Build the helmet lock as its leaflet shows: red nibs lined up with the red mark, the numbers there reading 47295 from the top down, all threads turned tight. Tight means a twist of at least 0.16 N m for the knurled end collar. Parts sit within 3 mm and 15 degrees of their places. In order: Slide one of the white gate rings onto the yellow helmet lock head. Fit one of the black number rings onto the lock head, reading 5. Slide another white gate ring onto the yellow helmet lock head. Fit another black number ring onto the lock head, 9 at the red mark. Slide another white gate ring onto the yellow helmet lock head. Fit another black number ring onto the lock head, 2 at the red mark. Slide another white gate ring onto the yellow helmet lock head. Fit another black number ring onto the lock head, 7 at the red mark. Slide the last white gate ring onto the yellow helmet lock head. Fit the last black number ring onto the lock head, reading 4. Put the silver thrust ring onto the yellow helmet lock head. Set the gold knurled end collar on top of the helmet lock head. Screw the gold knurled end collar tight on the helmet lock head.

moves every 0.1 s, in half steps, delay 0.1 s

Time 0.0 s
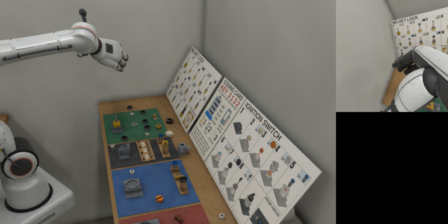C528 R429609583455553572589523538136t521485675i530648677m506649678r482650673l460647646e340583467

hold
B495500500
B482500500
R499498496 B466500501
R496496493 B456500501
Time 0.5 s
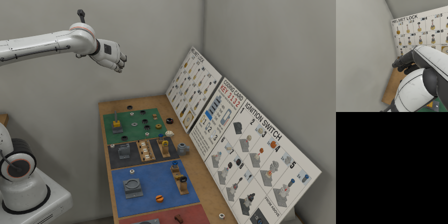C528 R424609578455553572589524539136t521485675i530649677m506649678r482650673l460647646e335583462

B455500501
B465500500
B480500500
hold
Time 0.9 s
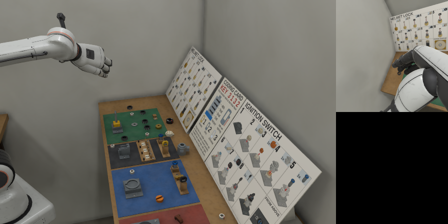C528 R413608565455553572589523538136t521484675i530648677m506649678r482650673l460647646e325583450

hold
hold
hold
hold
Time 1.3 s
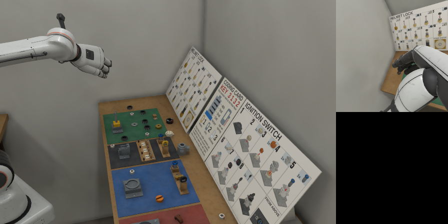C528 R413609566455553572589523538136t521484675i530648677m506649678r482650673l460647646e325583450

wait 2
Rm500498500
Ri497500500m500479499r500489502l500498501
Ri494500500m500443482r500447494l502472509
Ri493500499m502425449r502413457l508428497
Rm503444435r504430429l510415458
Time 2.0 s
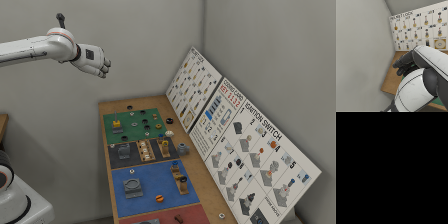C528 R413609566455553572589524538119t521484675i525648677m505601666r482607670l462625654e325583450

Rm503477453r502471435l506448433
Ri499500500r501496469l502486453
Rm500499494l500502479
Rr500500497l501501495
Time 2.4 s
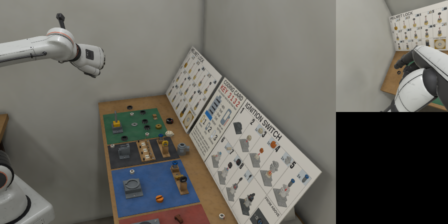C528 R413609566455553572589523538100t521484675i522649676m509562607r485556596l469554590e325583450

Ri500497501l501501496
R508500499498500494500t500506501i500487502
R520500498498498486500t500511502i500482502
R532502496497498478500t500512501i500486501
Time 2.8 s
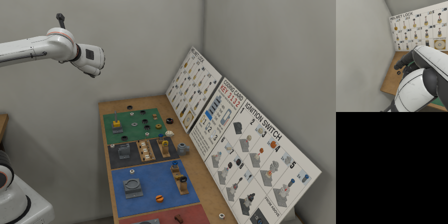C528 R415609566457555572590521539090t522489676i522638678m508562605r486557594l470556585e326583451

R542504494494498470500t500512500i500489500
R547508495493496466500t500510500i500490500
R547512495493496465500t500511500i500490500
R547516495493496465500t500511500i500489499
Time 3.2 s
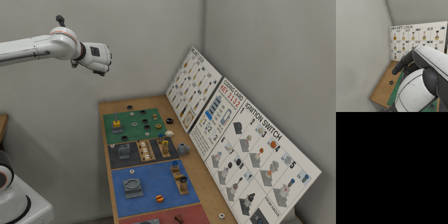C528 R425611565468567567591502541067t522504677i522622678m508562605r486557594l470556585e328582452

R545520496492496463500t500510500i500489493
R545524496490496463500t499510500i500488485
R540524495491496465500t500509496i502489480
R540526495491494465500t500509491i502490487
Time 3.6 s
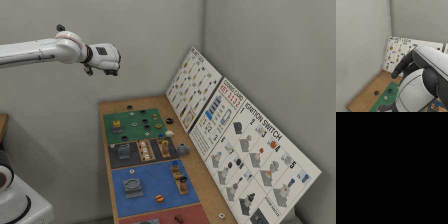C528 R436616563485578561587481546044t521518677i522604666m508562605r486557594l470556585e330581454

R539530496489494468500t501510483i502490495
R537532496489494468500i501494499
R537532496489494466500t501508488i500494500
R535534497487494466500t502511494i500496500
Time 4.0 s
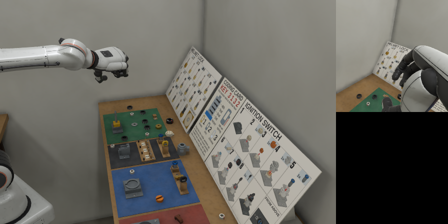C528 R445623562503584554577464553026t522530659i524594657m508562605r486557594l470556585e332580455

R533536498485494467500
R530536496485492467500t501507499
R530536496485492467500
R530536496486494469500
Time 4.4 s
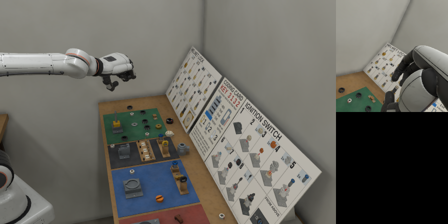C528 R454631561522587544563453562014t524541655i524591657m509562605r486557594l470556585e335579457

R527534498486494471500t500497500
R520528498488494477500t500500499i501496498m500500499r500501499l500500498
R514522498490496482500t500501500i500499500m500500501r500501500l500500499
R508512499494498489500t500502499i500498499m500500501
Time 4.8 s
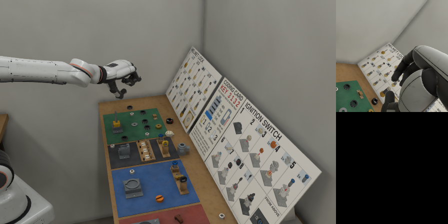C528 R460638561537585537550448570013t524541654i525589656m509561604r486557593l470556584e338579458

R504504499t500502500i499501500
Ri500501500
hold
hold
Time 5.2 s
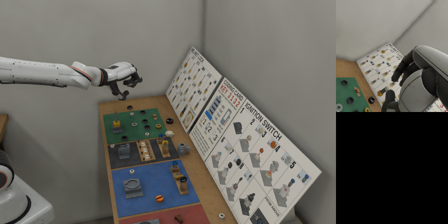C528 R461639561539585536548448571011t524543654i525590656m509561605r486557594l469556584e338579458

hold
hold
R499498498
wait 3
R500504500
R500518500e500518500
R499536498e500536500
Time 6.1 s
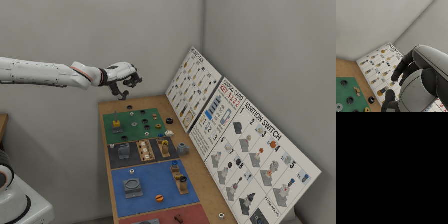C528 R461641561539585536548448571011t524543654i525590656m509561605r486557594l469556584e338580458

R499546498e500544500
R500542500e500542500
R500532500e500540500
R499518498e497528499
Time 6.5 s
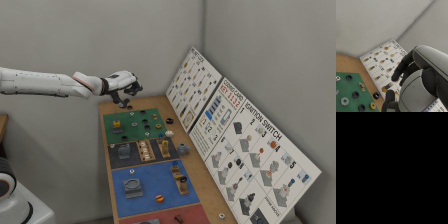C528 R461650561539585536548448571011t524543654i525590656m509561605r486557594l469556584e338589458

R499502498
hold
hold
hold
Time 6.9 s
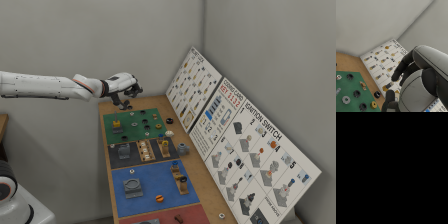C528 R461650560539585536548448571011t524543654i525590656m509561605r486557594l469556584e338590458

R500478506497492499500
R499464517494482496500
R498486545490474495500
R494524571488470496500
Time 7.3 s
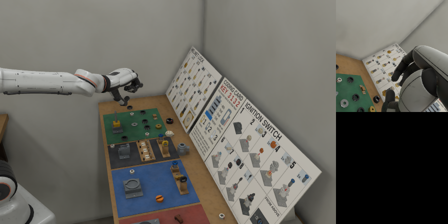C528 R460647565537585536538450578011t524543654i525590656m509561605r486557594l469556584e342590460

R493544582490468495500
R493552582490466495500
R495550573487470500500
R495544563483474506500
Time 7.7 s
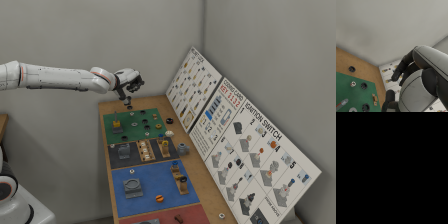C528 R459657583531588535517459590011t524543654i525590656m509561605r486557594l469556584e357589470

R496544558480474509500
R495544554478474509500
R496544552478476511500
R497544549478476511500
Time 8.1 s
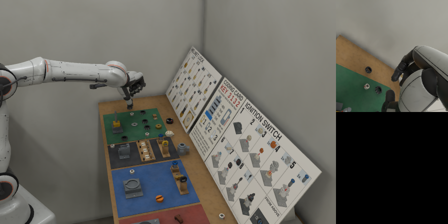C528 R458668594518596523501476597011t524543654i525590656m509561605r486557594l469556584e372593483

R498550545481476513500
R497554541482476514500
R497554530482476514500
R500548519485480513500
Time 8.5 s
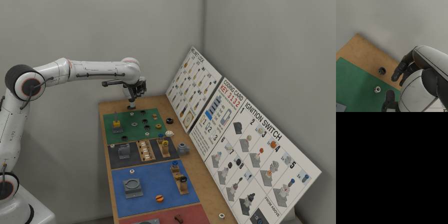C528 R457680603506599509484492598011t524543654i525590656m509561605r486557594l469556584e387602497

R499538509490484509500
R499528503494490506500
R499514498497494503500
hold
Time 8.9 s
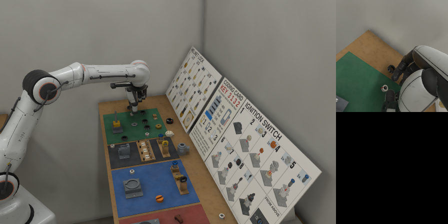C528 R456687604500600503476497597011t524543654i525590656m509561605r486557594l469556584e393608503

R499498498
hold
R497500499
R496512499
R492522501501500502500
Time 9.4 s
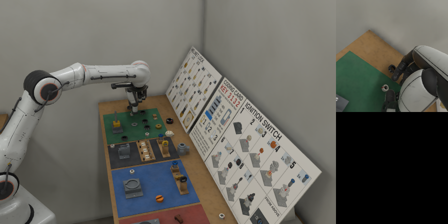C528 R456687604500600504476497597011t524543654i525590656m509561605r486557594l469556584e393608503

R492524501
R496516499
R497514499
R499512498
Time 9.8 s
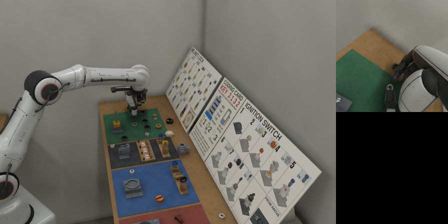C528 R455692604499600504476496597011t524543654i525590656m509561605r486557594l469556584e393609503

R499506498
R499500498
hold
hold
R499500498
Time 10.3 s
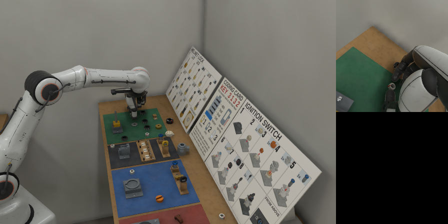C528 R455694604499600504476496597011t524543654i525590656m509561605r486557594l469556584e393609503

R499502498
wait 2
Rt500504500i500495500
hold
Ri500495500
Rt500502500i500495500
Rt500502500
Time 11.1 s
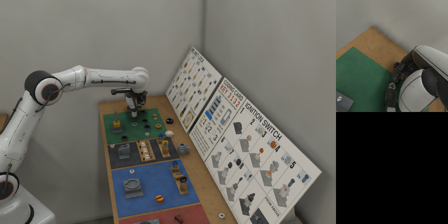C528 R455694604499600504476496597005t524547654i525586656m509561605r486557594l469556584e393609503

Rt500503500i500496500
Rt500499500i500500501
Rt500500499i500499499m500501498r500500498l501500499
R499498498m500500496r500500496l501501497
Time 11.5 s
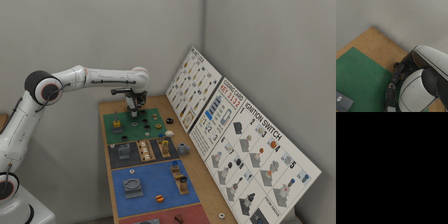C528 R455694604499600504476496597004t524548654i526583656m509562604r486557593l470556584e393609503

R499490498t500502500i500498500m500500495r500500496l501500496
R499476498500504500500i500498500m500500496r500500496l500500496
R499462498500508500500m500501496r500501497l500501497
R497444492499512498500t500502499i500498499r500501497
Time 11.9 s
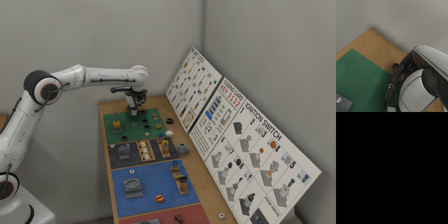C528 R455690604499600504479496598003t524548654i526583656m509562599r486558588l469557579e392608502

R492428484499516498500
R484420465500522500500
R476428440500524500500
R470444423500524500500
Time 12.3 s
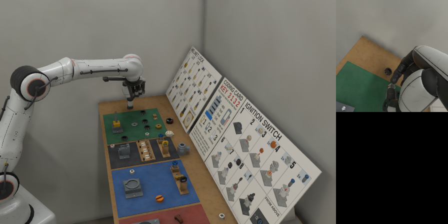C528 R452674597500600504494496600003t524548654i526582656m509563597r486558587l469557578e382599493

R465456415500524500500
R465468413498524501500
R467474418496522501500
R471484432496518501500
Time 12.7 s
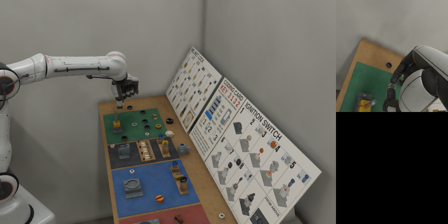C528 R445667579501600505513495599003t524548654i526582656m509563597r486558586l469557578e366591478

R480496452498512501500
R488504470498508501500
R496502489
hold
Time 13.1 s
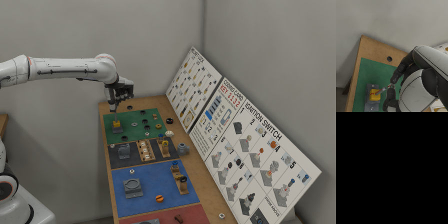C528 R442666572501600505520495598003t524548654i526582656m509563597r486558586l469557578e359590472

hold
hold
R494508500498498501500
R488516502
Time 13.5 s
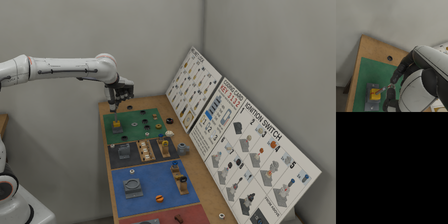C528 R442667572500600504519496598003t524548654i526582656m509563597r486558586l469557578e360590473

R490520501499498498500
R496516499
R499518498
R499522498
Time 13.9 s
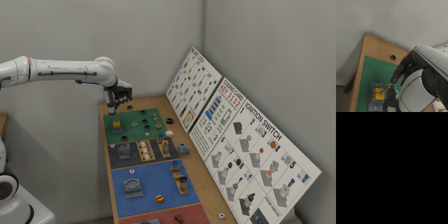C528 R440671572501600503518497598003t524548654i526582656m509563597r486558586l469557578e360590473

R499532498
R499542498
R499546498
R499538498
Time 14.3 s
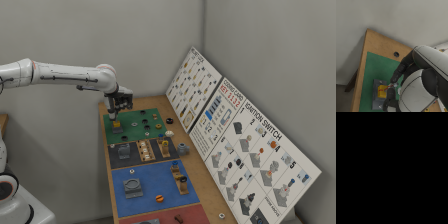C528 R440680572501600503518497598003t524548654i526582656m509563597r486558586l469557578e361590474

R499526498
R499516498
R499508498i500498500
hold
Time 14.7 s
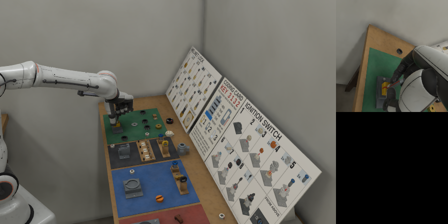C528 R440684572501600503518497598002t524549654i526582656m509563597r486558586l469557578e362590475

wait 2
R499502498500502500500i500499499
Rt500500501i500500499
R499500498t500499500i500501500
R499498498500498500500t500498500i500502500
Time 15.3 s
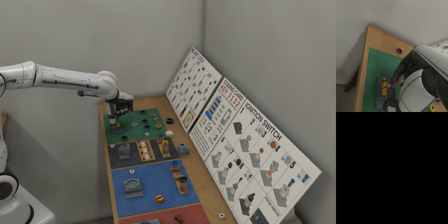C528 R440684572501600503519497598002t524549654i526582656m509563597r486558586l469557578e362590475

R497496499t500497500i500503501
R499490498t500497500i499503500
R499472498500502500500t500492500i499509500m500500503r500500503l500499502
R502452499500506500500t499490501i498511500m500499505l501498504
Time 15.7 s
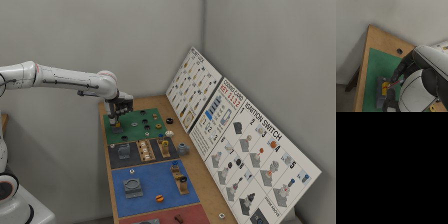C528 R440683572501600503518497598007t524546654i525586656m509563597r486558587l469557578e361590474

R507432502500508500500t500493501m500499505r500500503l501498504
R519426506500508500500m500500505r500500503l500500502
R547468516500510500500t500499500i500501500r500500503l500500502
R576522527500510500500r500500503l500500502
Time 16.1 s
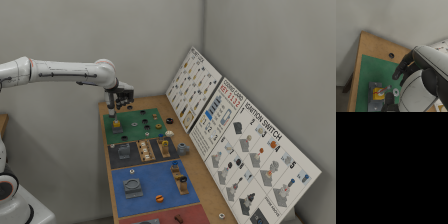C528 R444669573501600504524496597021t524537654i524596657m509562604r486558591l469556583e362590475

R590550531500510500500r500499502l501500502
R590550531500510500500
R585550529502510499500
R576548525501510497500
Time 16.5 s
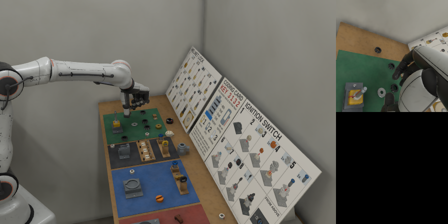C528 R463679580500600502531498595021t524537654i524596657m509562605r486557594l470555585e378595486

R554540518503508497500
R531532511503504497500
R514518504
hold
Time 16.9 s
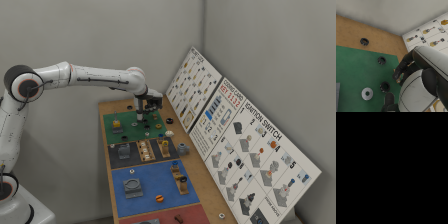C528 R473687584500600503536497593021t524537654i524596657m509562605r486557594l470555585e385599490

R499498498501502497500
hold
hold
R494512506
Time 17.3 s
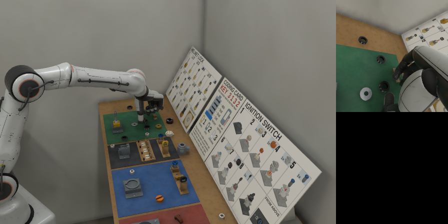C528 R474687584501600503536496593021t524537654i524596657m509562605r486557594l470555585e384599490

R489522512
R490524508
R496516501
R497514499
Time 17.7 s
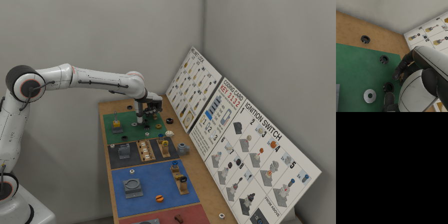C528 R472692586501600503536496593021t524537654i524596657m509562605r486557594l470555585e385599491

R499512498
R499506498
hold
hold
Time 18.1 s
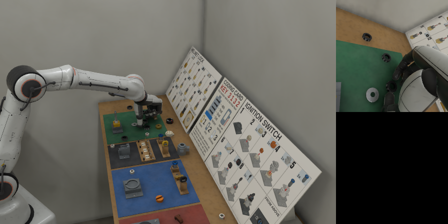C528 R472694586501600504536496593021t524537654i524596656m509562605r486557594l470555585e385600492

Rt501505500i501495500
hold
Ri500495500
Ri500495500
Rt500501500i500495500
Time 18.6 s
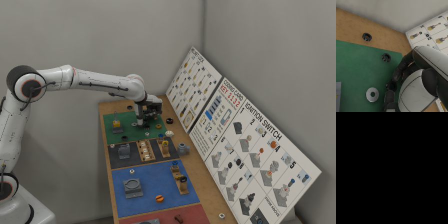C528 R472694586501600504536496593013t525542654i525590656m509562605r486557594l470555585e385600492

Rt500502500i501495500
Rt500499500i500499500
Rt500500499i500499499m500500497r500501497l500500497
R499496498m500500495r500500496l500500496
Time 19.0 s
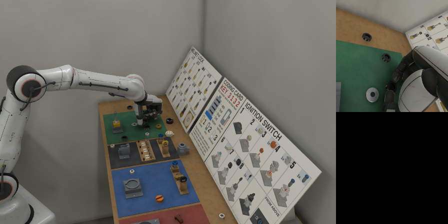C528 R472694586501600504536496593013t524541654i525588656m509562604r486557593l470556584e385600492

R499488498t500503500i500498500r500500496
R500478500500496500500m500500496r500501496l501501497
R497470499500490500500m500500497
R492464496500482500500t500503499i500497499r499501498l500501498
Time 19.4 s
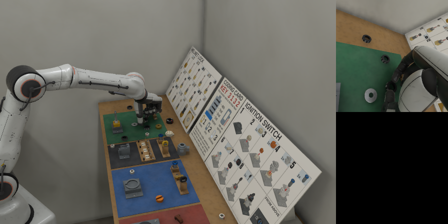C528 R472690586501600503533496594011t524542654i525588657m509562598r486558588l470557579e385600491

R485454494500472500500m500500499
R475452489500466500500r500501499
R463456485500464500500
R456462481501464502500
